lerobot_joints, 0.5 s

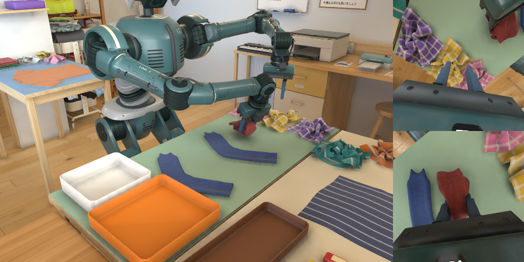R joints 72 -10 -82 58 -87 92 -93, 392 141 44, -38 13 -91, 34 94 -1, 31. L joints 108 63 -109 112 97 -85 -19, 419 292 140, -1 0 -100, -91 -41 1, 36. Torso joints 297. Base. Camera 1040 -816 565, -62 66 -42, 73 69 -1
{"right_j1.pos": 71.9, "right_j2.pos": -10.0, "right_j3.pos": -81.9, "right_j4.pos": 58.4, "right_j5.pos": -87.1, "right_j6.pos": 91.5, "right_j7.pos": -92.9, "right_grip.pos": 28, "left_j1.pos": 108.1, "left_j2.pos": 63.0, "left_j3.pos": -109.1, "left_j4.pos": 111.6, "left_j5.pos": 96.9, "left_j6.pos": -84.6, "left_j7.pos": -18.9, "left_grip.pos": 33, "t1.pos": 297.2, "forward.pos": 0.0, "left.pos": 0.0, "turn_left.pos": 0.0}

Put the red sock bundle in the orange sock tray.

{"right_j1.pos": 73.5, "right_j2.pos": -9.1, "right_j3.pos": -80.8, "right_j4.pos": 60.3, "right_j5.pos": -86.0, "right_j6.pos": 93.1, "right_j7.pos": -91.5, "right_grip.pos": 28, "left_j1.pos": 108.1, "left_j2.pos": 63.0, "left_j3.pos": -109.1, "left_j4.pos": 111.6, "left_j5.pos": 96.9, "left_j6.pos": -84.6, "left_j7.pos": -18.9, "left_grip.pos": 33, "t1.pos": 297.2, "forward.pos": -0.2, "left.pos": -0.2, "turn_left.pos": 0.0}
